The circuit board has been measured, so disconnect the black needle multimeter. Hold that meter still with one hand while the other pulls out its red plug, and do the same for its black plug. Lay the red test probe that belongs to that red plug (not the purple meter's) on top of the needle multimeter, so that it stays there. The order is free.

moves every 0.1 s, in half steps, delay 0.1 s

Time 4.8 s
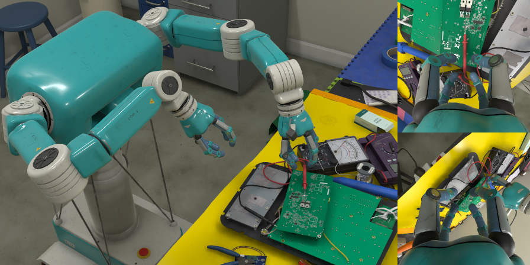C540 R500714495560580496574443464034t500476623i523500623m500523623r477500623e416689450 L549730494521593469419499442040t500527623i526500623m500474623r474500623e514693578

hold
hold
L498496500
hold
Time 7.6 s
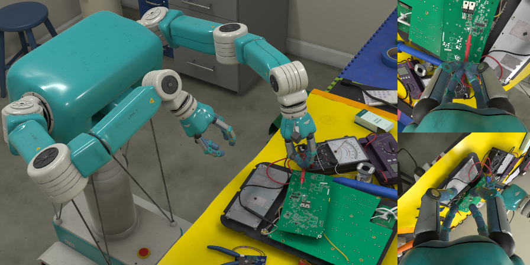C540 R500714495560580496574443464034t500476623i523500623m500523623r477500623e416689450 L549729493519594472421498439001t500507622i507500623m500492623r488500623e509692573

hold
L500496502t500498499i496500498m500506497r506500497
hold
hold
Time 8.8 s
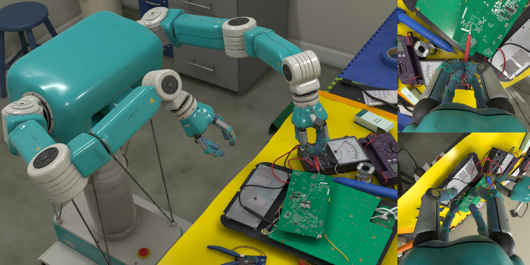C540 R500714495560580496574443464034t500476623i523500623m500523623r477500623e416689450 L558729503519595474440490421001t500507623i507500623m500492623r488500623e516692580

L535500545498466510500
L537500545498468510500
L537500545496468510500t500498499
L533502543496468510500
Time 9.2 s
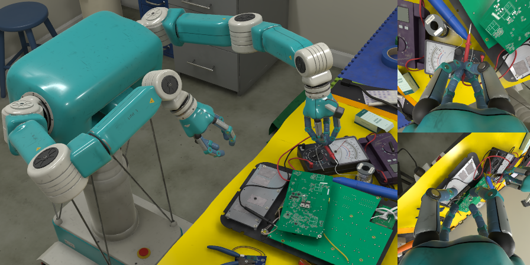C540 R500714495560580496574443464034t500476623i523500623m500523623r477500623e416689450 L566730513518596477462485409002t500507622i507500623m500492623r488500623e520692586

L529506539498468510500
L523514531498468510500
L516524522498470510500
L508530512498478508500i497500498
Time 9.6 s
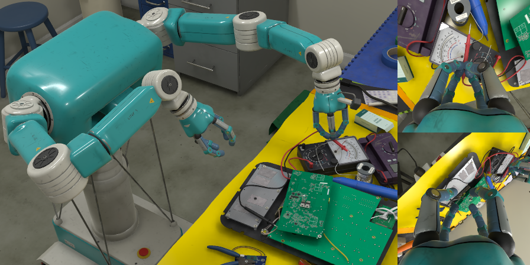C540 R500714495560580496574443464034t500476623i523500623m500523623r477500623e416689450 L572733520516596478486480403002t500508622i507500623m500492623r488500623e524694591

L502530502500486504500
L498520500m500506497
L498512500500498500500
hold
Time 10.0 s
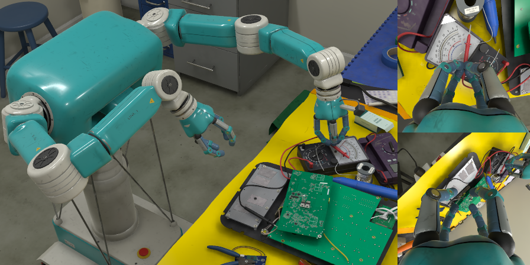C540 R500714495560580496574443464034t500476623i523500623m500523623r477500623e416689450 L573739521515597479496480402002t500507622i507500623m500492623r488500623e525697591

hold
hold
R522504506498500500500t500498500i503500500m500503500r497500500 Lt500500499i499500499m500504498r504500498
R548512511496498502500 Lt500508500i507500500m500495499r496500499
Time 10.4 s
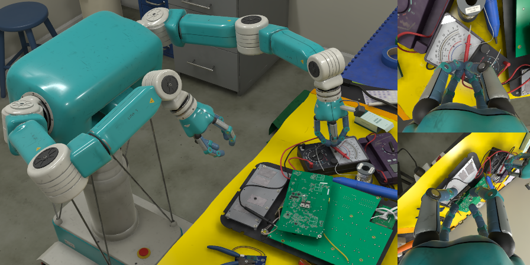C540 R501714495560580496574443464034t500476623i523500623m500523623r477500623e416689450 L573739521515597479496479402002t500507622i507500623m500492623r488500623e525697592

R572518516496494502500 L500496502t500517501i517500501m500485500r488500500
R586522518496492502500 L498494502t500519501i519500501m500482500r485500500
R592524522496494502500 L498492502
R592522522494494500500 Lt500506500
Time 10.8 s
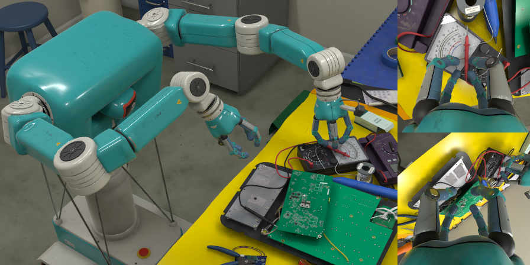C540 R517719498559581496576443469039t500474623i526500623m500526623r474500623e427691457 L573739521515597479496479402031t500524623i522500623m500480623r478500623e525697592

R592524520494492500500
R594524520494492500500 L498494500
R592528520496494500500
R584532516496494500500 L498494502
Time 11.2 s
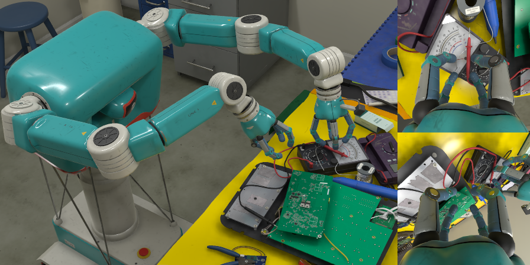C540 R538725503558582496578443475039t500474623i526500623m500526623r474500623e441695471 L573738521515597479496479402040t500527623i527500623m500474623r473500623e525697592

R562536507496496500500 Li499500500
R540534503496496500500
R518520500 L498496500
R504506500
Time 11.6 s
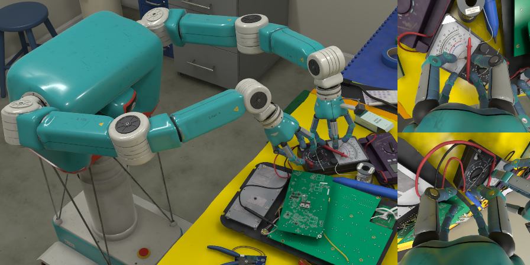C540 R549733504557582496580444479039t500474623i526500623m500526623r474500623e450699486 L573738521515597479496479402040t500527623i527500623m500474623r473500623e525697592

hold
hold
hold
L498502502
L498508502
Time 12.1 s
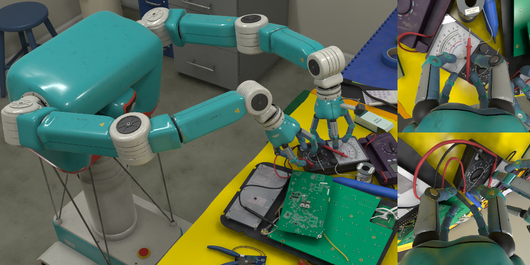C540 R550733504557582496580443479039t500474623i526500623m500526623r474500623e450700487 L573738521515597479496479402040t500527623i526500623m500474623r473500623e525697592

L500510502
L500510500
L498510500
L498510500
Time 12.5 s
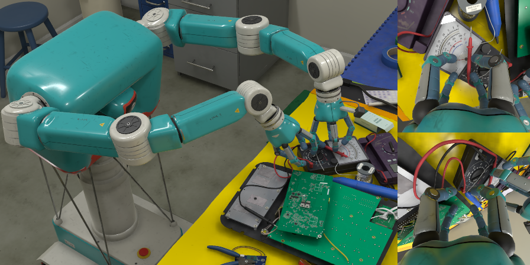C540 R550733504557582496580443479039t500474623i526500623m500526623r474500623e450700487 L573740521515597479496480402040t500527623i526500623m500474623r473500623e525698592

L498514500
L498514498m500497501
L498516498m500496502
L498516498m500495503
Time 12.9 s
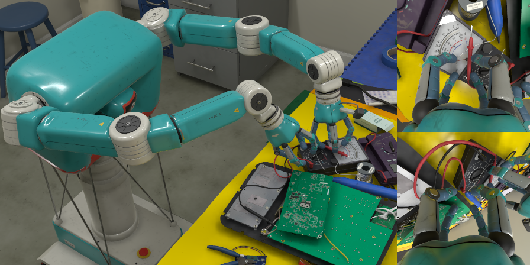C540 R549733504557582496580443479039t500474623i526500623m500526623r474500623e450700487 L573741521516597479496480402037t500527623i526500623m500477621r473500623e525699592

L498518498m500494504
L498518498m500493505r500500501
Lm500491505
Lm500489505
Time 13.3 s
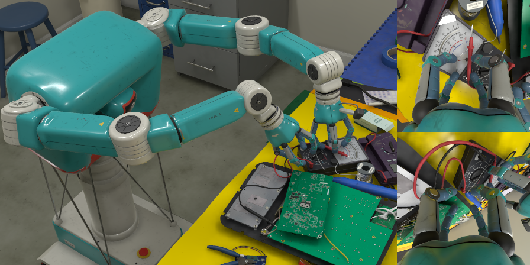C540 R549733504557582496579443479039t500474623i526500623m500526623r474500623e450700487 L573742521516597479496480402035t500527623i526500623m500478620r473500623e525699592

Lm500488506
Lm500486506
R502500500 Lm500485506
R514518496 L500520498m500484506
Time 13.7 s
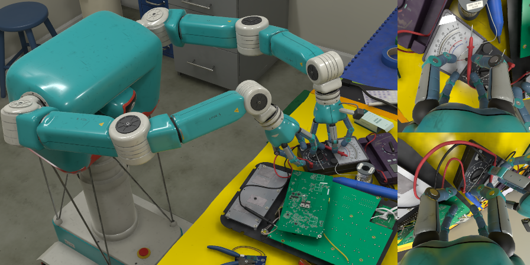C540 R549733504557582496580443479039t500474623i526500623m500526623r474500623e450700487 L573742521516597479496480402035t500527623i526500623m500479621r473500624e525699592

R524536495 Lm500483506
R524538497 Lm500482506r501500499
R520526498 Lm500480507
R514520496 Lm500479507
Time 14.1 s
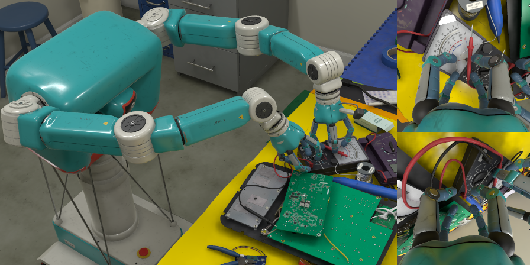C540 R553739504557582496580443479039t500474623i526500623m500526623r474500623e452703492 L573741521516597479496480402035t500527623i526500623m500478621r473500624e525699592

R510512498 Lm500478507
Lm500477506
Rr497500501 L500524500m500476506
R502506500r496500502 Lm500475506r499500500
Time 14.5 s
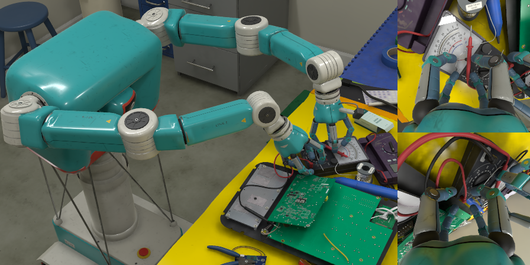C540 R555741503558582496579443479039t500474623i526500623m500526623r476500622e453704495 L573741521516596479496479402036t500527623i526500623m500478622r474500623e525699592

Rr495500502 L500524500m500474506
Rt500504500i496500500m500495500r500500502 Lm500473506
Rt500505500i495500500r502500501 Lm500472505
Ri495500500m500495500r503500501 Lm500471505
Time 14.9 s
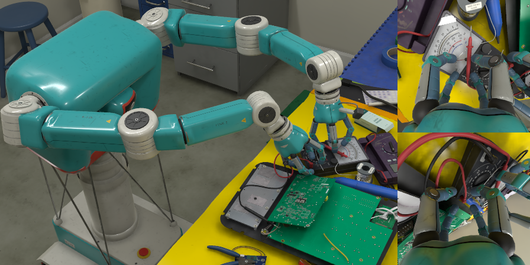C540 R555741503558582496579443479038t500474623i526500623m500526623r477500622e453704496 L573741521516596479495479402036t500527623i526500623m500478622r473500623e525699592

Rt500505500i495500500m500494500r503500501
Rt500505500i495500500m500494500r503500501 L500524500m500470505
Rt500499500i495500500m500494500r503500501 Lm500470505
Ri495500500m500494500r504500501 L500524502m500469504
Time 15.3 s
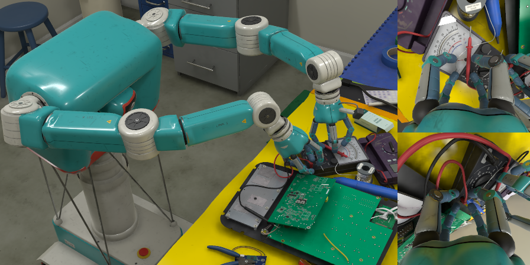C540 R555742503557582496580443479026t500480623i520500623m500519624r482500623e453704496 L573741521516596479495479402037t500527623i526500623m500477622r473500623e525699592

Ri495500500m500494500r505500500
Ri494500500m500494500r505500500 Lm500469504
Ri494500499m500494499r506500499 Lm500468504
Ri493500499m500494499r505500500
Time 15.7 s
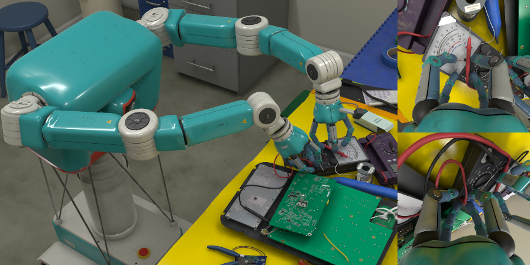C540 R555742503557582496580443479021t500478623i515500624m500513624r487500623e453704496 L573741521516596479495479402038t500527623i526500623m500476622r473500623e525699592

Ri493500499m500494499r500500499 Lm500468504
Rm500499499 Lm500467504
Ri494500499m500500499r499500499
Ri493500499
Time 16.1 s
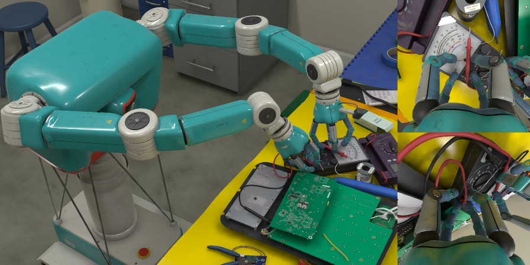C540 R555742503558582496579443479018t500478623i511500624m500510624r488500623e453704496 L573741521516596479495479402038t500527623i526500623m500476622r473500623e525699592

Ri493500499 Lm500466503
Ri492500500
Ri491500501
Rt500501500i491500500m500498499r503500499 Lm500465503
Rt500507497i487500490m500489494r512500494 L502524504
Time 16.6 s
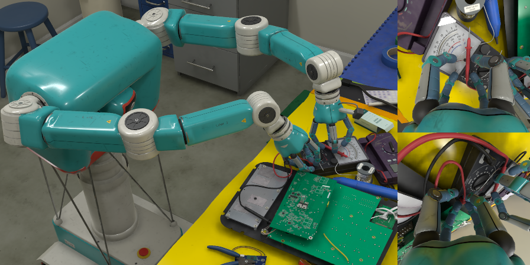C540 R555741504558582497579443479020t500478623i507500626m500511623r486500624e453704495 L573741520516596479495479402039t500527623i526500623m500475622r473500623e525699592

Rt500513494i479500482m500481488r519500489
Rt500517492i474500477m500477485r523500486
Rt500515493i475500480
Rr520500487
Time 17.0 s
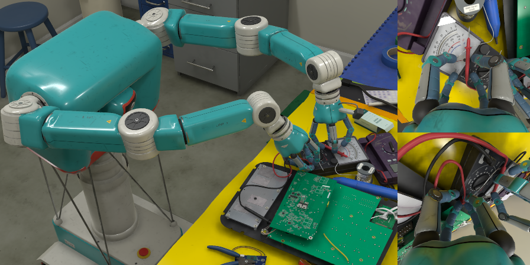C540 R555741504558582497579443479015t500480622i506500625m500509622r490500622e453704496 L573741520516596479495479402039t500527623i526500623m500474622r473500623e525698592

hold
hold
hold
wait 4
R502502496
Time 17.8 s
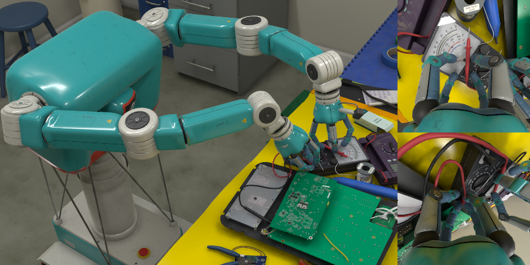C540 R555741504557582497580443479015t500481622i506500625m500509622r490500622e453704496 L573741520516596479495479402039t500527623i526500623m500474622r473500623e525698592

R502498496
R502496494
R502490496 Lm500466503
R500482496r520500487
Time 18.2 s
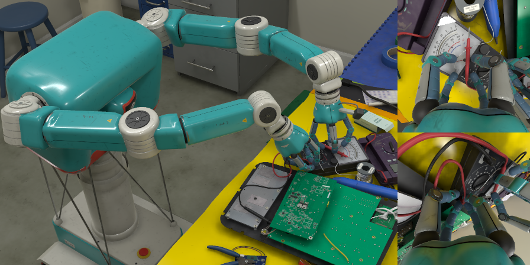C540 R555741504557582497580444479015t500480622i506500625m500509622r490500622e454704496 L573741520516596479495479402040t500527623i526500623m500474622r473500623e525698592

R500474496 L502524506
R500476494 L502524506
L502524504
hold
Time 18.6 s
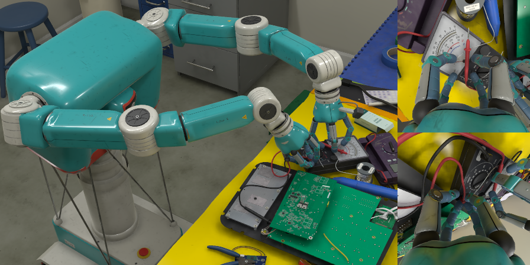C540 R555739505557582497580444479014t500480622i507500625m500508622r491500621e454703497 L572740521516596479495479402041t500527623i526500623m500472623r473500623e525698592

R500498500500500500500 Lm500469503
hold
hold
Lm500470503
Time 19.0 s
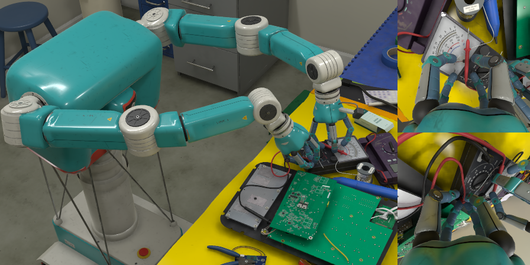C540 R555740504556583497581444479014t500481622i507500625m500508622r491500621e454703497 L572740520516597479495480402042t500527623i526500623m500472623r473500623e525698592

hold
Lm500471503
L502522506
hold
Lm500472504
hold
Lm500473504
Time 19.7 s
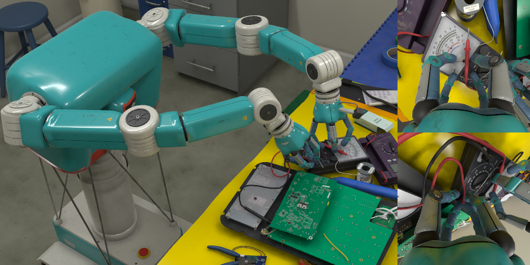C540 R555740504556583497581444479014t500481622i507500625m500508622r491500621e454703497 L572740520516596479495479402041t500527623i526500623m500472623r473500623e525698592

hold
hold
Lm500473504
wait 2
Lm500474504
hold
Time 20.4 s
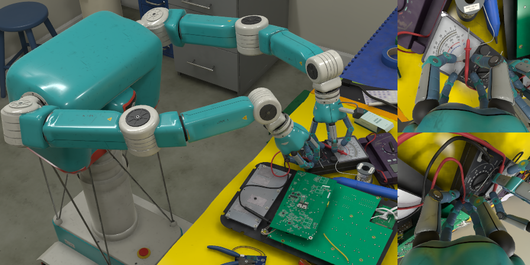C540 R555740504556583497581444479014t500481622i507500625m500508622r491500621e454703497 L572740521516596479495479402041t500527623i526500623m500473623r473500623e525698592

hold
hold
hold
Lm500474504
hold
hold
hold
Lm500475504
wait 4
